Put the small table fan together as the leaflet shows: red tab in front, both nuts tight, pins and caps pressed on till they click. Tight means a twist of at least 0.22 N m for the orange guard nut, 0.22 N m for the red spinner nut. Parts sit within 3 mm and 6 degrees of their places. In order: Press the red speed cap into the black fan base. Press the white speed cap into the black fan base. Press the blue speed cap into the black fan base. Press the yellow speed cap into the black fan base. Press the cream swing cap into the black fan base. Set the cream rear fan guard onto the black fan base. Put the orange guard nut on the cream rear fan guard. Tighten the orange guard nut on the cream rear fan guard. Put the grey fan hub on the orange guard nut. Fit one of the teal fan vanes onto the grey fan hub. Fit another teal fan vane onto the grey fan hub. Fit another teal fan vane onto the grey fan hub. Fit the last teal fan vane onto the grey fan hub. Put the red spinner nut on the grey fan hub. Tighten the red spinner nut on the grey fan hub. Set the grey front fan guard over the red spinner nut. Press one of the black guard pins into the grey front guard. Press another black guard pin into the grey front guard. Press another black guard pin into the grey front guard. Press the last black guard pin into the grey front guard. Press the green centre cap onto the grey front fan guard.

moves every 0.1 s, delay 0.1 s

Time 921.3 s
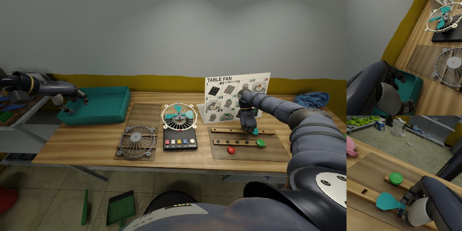C551 R614653350529596495494497400001t515535624i516557626m506543571r490540563l479540556e606577309 L400588337493600505442500418026t515481624i515424625m506456574r490460566l479461560e361557244

R500485500m500500497r500500497l500500498
R500483500
R500484500m500500497r500501497l500501498
R500486500
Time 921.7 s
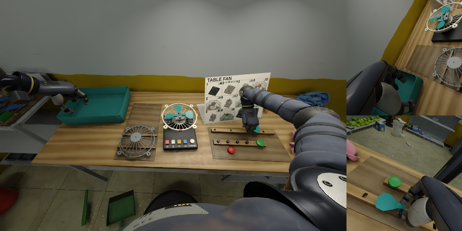C551 R614646351529596495494497400001t515534624i516557625m506544567r490540559l479540554e609574307 L400588337493600505442500418026t515481624i515424625m506456574r490460566l479461560e361557244

R500489500t504526489m500500497r500501498l500501498
R500493500
hold
Rm500501498r500501499l500501499
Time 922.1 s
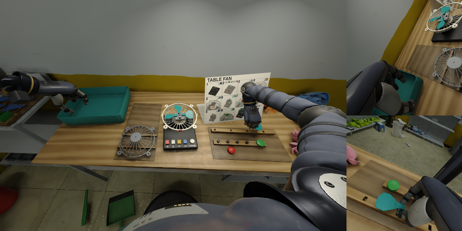C551 R614643351529596495494497400001t515534624i516557625m506544565r490541557l478541552e610573307 L400588337493600505442500418026t515481624i515424625m506456574r490460566l479461560e361557244

hold
R498499500500501500500
R489490498501506501500r499502499e503493499
R477479497504513502500e507487498
R463476495507522503500e511484492
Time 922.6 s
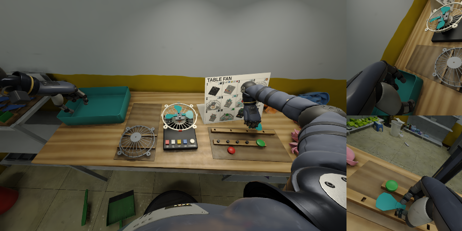C551 R611640350528596495488498401001t515534624i516557625m506545563r490542556l478542551e611570306 L400588336493600505442500418026t515481624i515424625m506456574r490460566l479461560e361557243

R450478493509528504500e512488489
R444479491510532504500e514490486
R443479491510533504500
R442479492510533502500
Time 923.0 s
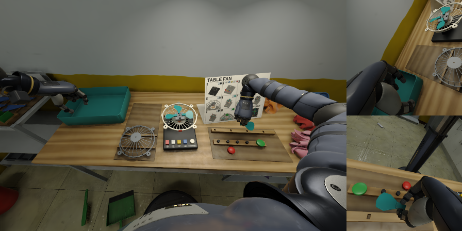C551 R593631348523597498454508411001t515534624i516557625m506545563r490543556l478542551e616566302 L400588337493600505442500418026t515481624i515424625m506456574r490460566l479461560e361557244

R441480494509532501500
R440483497506530500500
R439485500504528500500
R438488504501525501500
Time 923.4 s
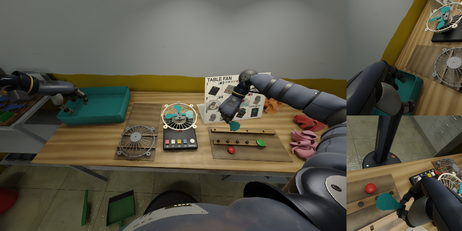C551 R568623346522598500420518442001t515534624i516557625m506545563r490543556l478542551e618564299 L400587337493600505442500418026t515481624i515424625m506456574r490460566l479461560e361557244

R439490508498522502500
R440493512495518503500
R440496515493515504500
R440498517491513506500
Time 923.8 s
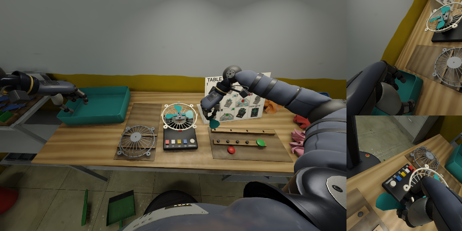C551 R542619348519598491406515470001t515534624i516557625m506545563r490543556l478542551e610567308 L400588337493600505442500418026t515481624i515424625m506456574r490460566l479461560e361557244

R442499518490512507500
R444502517490511507500e462511523
R449507516492510507500e464510519
R467516510495507505500
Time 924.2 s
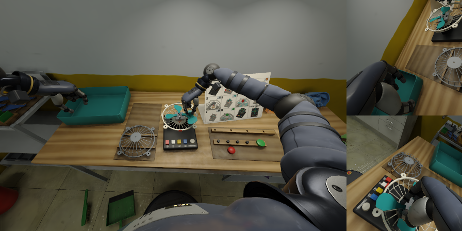C551 R517618355507596474401504487001t515534624i516557625m506545563r490543556l478542551e594572320 L400588337493600505442500418026t515481624i515424625m506456574r490460566l479461560e361557243

R486522504
R497517501500501501500
hold
hold
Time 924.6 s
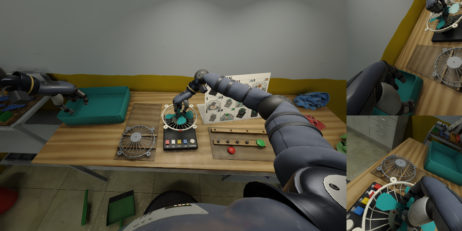C551 R507625357501595468400499493001t515534624i516557625m506545563r490543556l478542551e587577323 L400588337493600505442500418026t515481624i515424625m506456574r490460566l479461560e361557243

hold
R500503499500501500500
R500506500501502500500
R500506500
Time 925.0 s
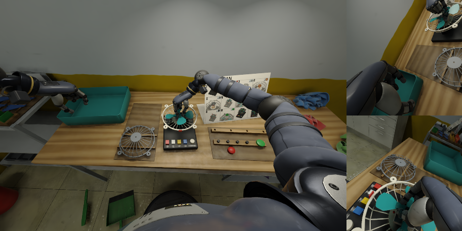C551 R507627357501595469400499494001t515534624i516557625m506545563r490543556l478542551e587577322 L400588337493600505442500418026t515481624i515424625m506456574r490460566l479461560e361557244

R500504500
R500504500
R500504500
hold
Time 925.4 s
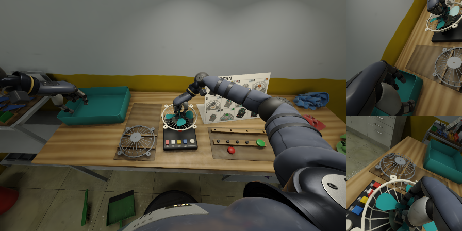C551 R507629358501595469400499495001t515534624i516557625m506545563r490543556l478542551e587578322 L400588337493600505442500418026t515481624i515424625m506456574r490460566l479461560e361557244

hold
hold
R500502500
R500503500
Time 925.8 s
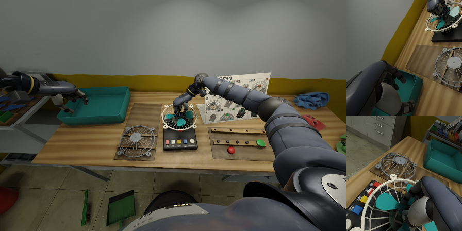C551 R507629358501595470400499495001t515534624i516557625m506545563r490543556l478542551e587578322 L400588337493600505442500418026t515481624i515424625m506456574r490460566l479461560e361557244

R500504500i505473487
R500504500
hold
hold
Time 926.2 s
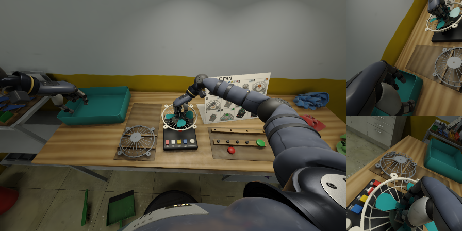C551 R507631358501595470400499495001t515535624i517557626m506545563r490543556l478542551e587579322 L400588337493600505442500418026t515481624i515424625m506456574r490460566l479461560e361557244

hold
Rt503519493i503480492
Rt501506498i501494498
Rt500499500i499501500
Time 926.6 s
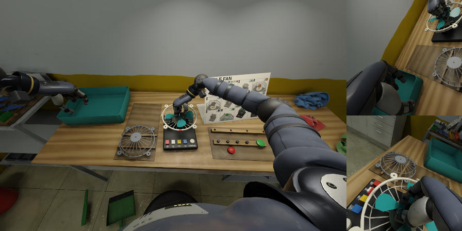C551 R507631358501595470400499495002t516534624i521557626m506545563r490543556l478542551e587579322 L400588337493600505442500418026t515481624i515424625m506456574r490460566l479461560e361557243

Rt499498500i496502500
Rt499497500i498503499
Rt500496500i499505499m500500501
Rt500489500i499512499m500500502r500499502l500499501
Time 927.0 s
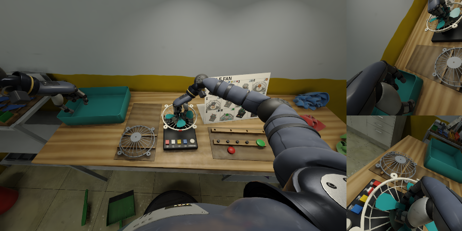C551 R507631358501595470400499495006t516532624i517560626m506545563r490543556l478542551e587579322 L400588337493600505442500418026t515481624i515424625m506456574r490460566l479461560e361557244

Rt500488500i499510500m500499507r500498506l501498505
Rt499488500i499506500m500500506r500498504l500498504
Rt499492500m500500506r500498507l501499506
Rt499497500m500500505
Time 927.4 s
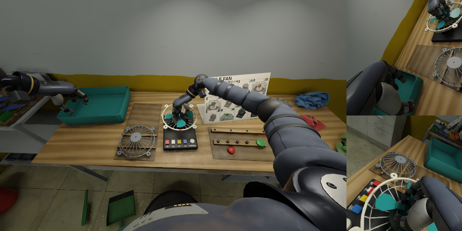C551 R507631358501595470400499495024t515519624i516570625m506544569r490541561l478540555e587579322 L400588337493600505442500418026t515481624i515424625m506456574r490460566l479461560e361557244

Rt500504500m500499504r500499505l501499504
R500499500m500499503l500500502
R500495500t500505500i499499500l500500501
R500489500m500500501
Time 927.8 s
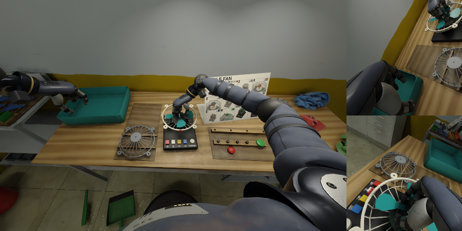C551 R507630358501595469400499495019t515522624i515570625m506543573r490540566l478539559e587579322 L400588337493600505442500418026t515481624i515424625m506456574r490460566l479461560e361557243

R500481499
R501477499
R501476500e503489502
R500480500e502490502
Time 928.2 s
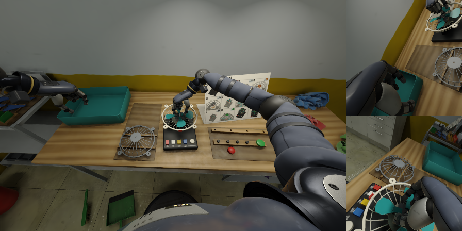C551 R507621357500595470400499495018t515523624i515570625m506543574r490540566l478539559e588575322 L400588337493600505442500418026t515481624i515424625m506456574r490460566l479461560e361557244

R500488500e501492502
hold
hold
hold
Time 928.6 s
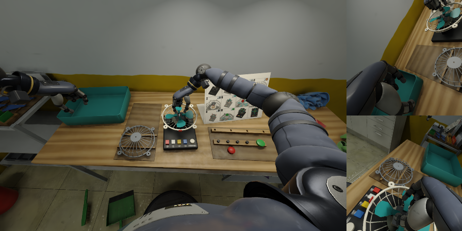C551 R507618357500595470400499495018t515523624i515570625m506543574r490540566l478539559e588573323 L400588337493600505442500418026t515481624i515424625m506456574r490460566l479461560e361557244

R500501500
Re499499499 L500501500e500497499
Le500495499
Re499494499 Le500492498
Re499493499 Le500490497
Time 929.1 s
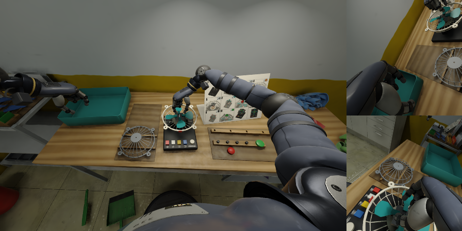C551 R507620358500595470400499495018t515523624i515570625m506543574r490540566l478539559e588574323 L400590337493600505442500418026t515481624i515424625m506456574r490460566l479461560e361558243

Re499490499 Le500487497
R500501500e498489499 Le500486497
Re498489498 Le500485497
Re498489498 Le500484498
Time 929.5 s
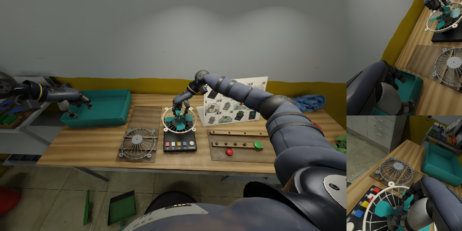C551 R507627358501595469400499495018t515523624i515570625m506543574r490540566l478539559e587577322 L400597337493600505442500418026t515481624i515424625m506456574r490460566l479461560e361559242

Re498489498 Le500485498
Re497489498 Le500486498
Re497488498 Le500485498
Re497488498 Le500484499
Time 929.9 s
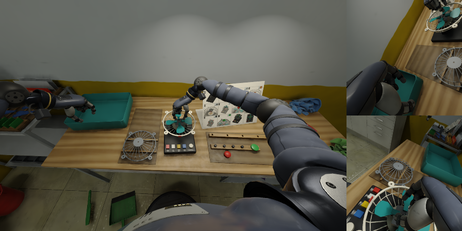C551 R507636358500595469400499495018t515523624i515570625m506543574r490540566l478539559e586580321 L400606337493600505442500418026t515481624i515424625m506456574r490460566l479461560e361561241

R500500500e497490498 Le500486499
R500499500e497491498 Le500489499
Re498493499 L500499500
hold
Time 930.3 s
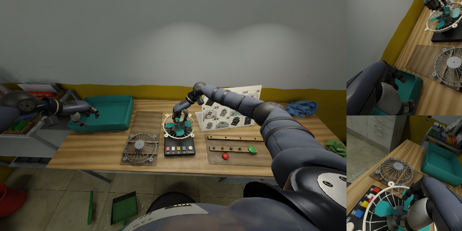C551 R507643358501595469400499495018t515523624i515570625m506543574r490540566l478539559e584584321 L400613337493600505442500418026t515481624i515424625m506456574r490460566l479461560e361563241

Re500498499 Le500497500
hold
hold
hold
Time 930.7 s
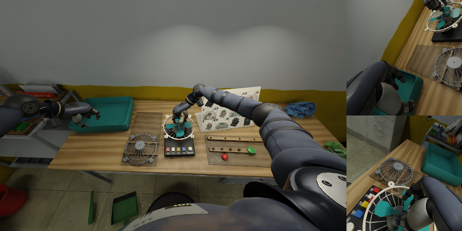C551 R507645358501595470400499495018t515523624i515570625m506543574r490540566l478539559e584584321 L400614337493600505442500418026t515481624i515424625m506456574r490460566l479461560e361563241

hold
R514501492501500500500
R530503484503499500500
R543506477505498501500
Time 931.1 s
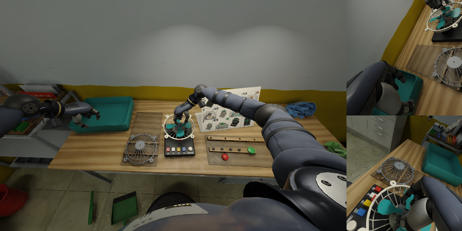C551 R511645355501596471400499495018t515523624i515570625m506543574r490540566l478539559e587584320 L400614336493600505442500418026t515481624i515424625m506456574r490460566l479461560e361563241

R550507473506497501500
R553509471506498500500
R552510471506498500500e543486465
R551512471506497501500e538484465
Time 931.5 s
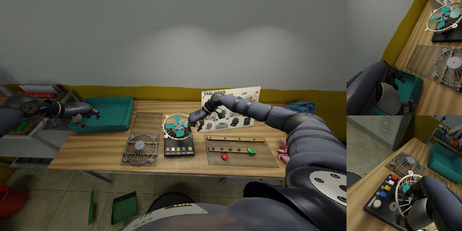C551 R532648345501598480400499491018t515523624i515570625m506543574r490540566l478539559e605582307 L400614337493600505442500418026t515481624i515424625m506456574r490460566l479461560e360563241

R551514472505497501500
R551517473505498500500
R550519473506498500500
R549520473506497501500
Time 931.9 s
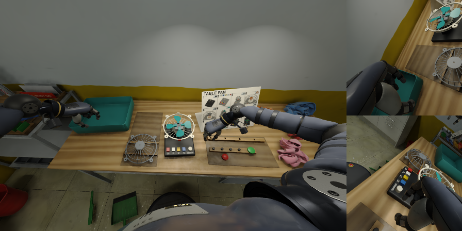C551 R556656332501599490401499487018t515523624i515570625m506543574r490540566l478539559e623573288 L400614337493600505442500418026t515481624i515424625m506456574r490460566l479461560e361563241

R548521473505497501500
R547523474505498500500 L500500500
R544525476505498500500
R530526484504498500500
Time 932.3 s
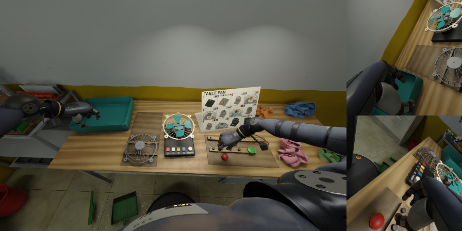C551 R576666321500600498401500484018t515523624i515570625m506543574r490540566l478539559e629567278 L400614337493600505442500418026t515481624i515424625m506456574r490460566l479461560e361563241

R514525493
R503517498
R501506500500500500500
hold
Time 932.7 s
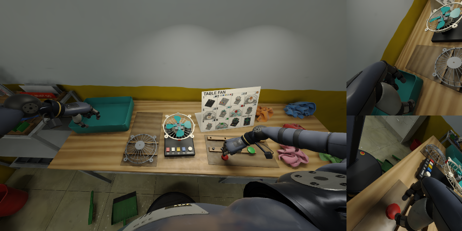C551 R580673319500600500402500483018t515523624i515570625m506543574r490540566l478539559e628569278 L400614337493600505442500418026t515481624i515424625m506456574r490460566l479461560e361563241

hold
hold
hold
Rt500499501i500502501m500500501
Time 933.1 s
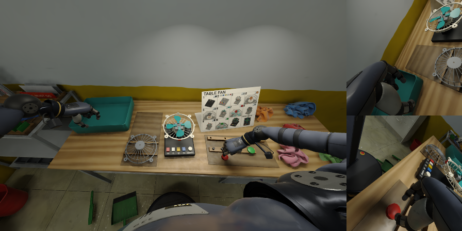C551 R580673319500600500402500483018t515523624i515570625m506543574r490540566l478539559e628569278 L400614337493600505442500418026t515481624i515424625m506456574r490460566l479461560e361563241

R499500500t500492502i500511502m499501511
Rt500479502i504523502m498515535
Rt500471500i504529499m497544548
Rt500472497i505522497m499558539
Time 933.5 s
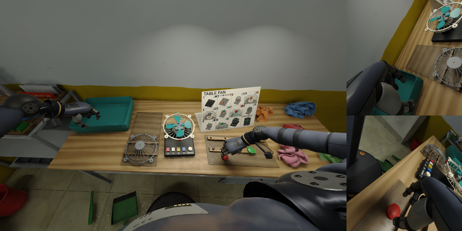C551 R580673319500600500402500483042t515510626i516587628m505548597r490540566l478539559e628569278 L400614337493600505442500418026t515481624i515424625m506456574r490460566l479461560e361563241

Ri506514497m502544518
Rm503525502
Rm502511499
hold
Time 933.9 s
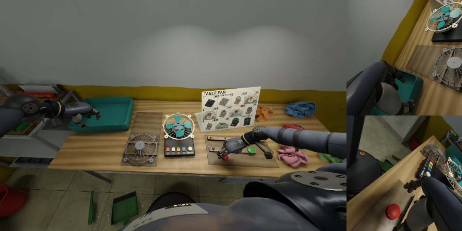C551 R580673319500600500402500483096t515488623i523604625m506602626r490540566l478539559e628569278 L400614337493600505442500418026t515481624i515424625m506456574r490460566l479461560e361563241

hold
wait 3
Rt500505501i500498500m500498500
Rt500515502i500489501m500490500
Rt500517501i500488500m500488500
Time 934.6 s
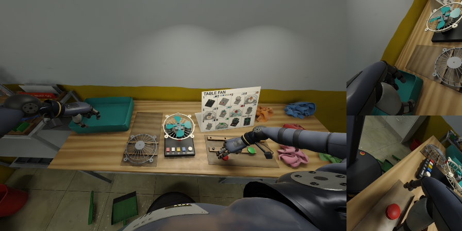C551 R580673319500600500402500483096t515490623i523602625m506605625r490540566l478539559e628569278 L400614337493600505442500418026t515481624i515424625m506456574r490460566l479461560e361563241

Rt500514500m500488500
Rt500511500i501492499m500488500
Ri501495500m500488500
Ri500494500m500495500
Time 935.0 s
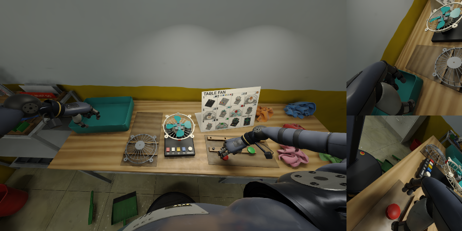C551 R580673319500600500402500483066t515508624i524589625m506589625r490540566l478539559e628569278 L400614337493600505442500418026t515481624i515424625m506456574r490460566l479461560e361563241

Ri500495500m500496500
Rt500506500i500497500m500499500
Rt500499500m500499500
Rt500499500i500499500m500499500
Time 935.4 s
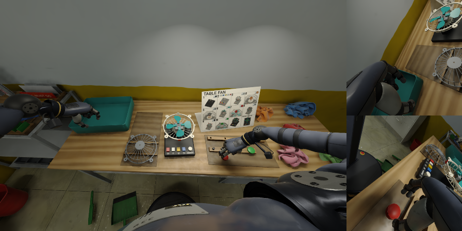C551 R580673319500600500402500483056t515513625i524584625m506584625r490540566l478539559e628569278 L400614337493600505442500418026t515481624i515424625m506456574r490460566l479461560e361563241

R501509501m500499500
R502521503
R501527503
R501525502e492516509
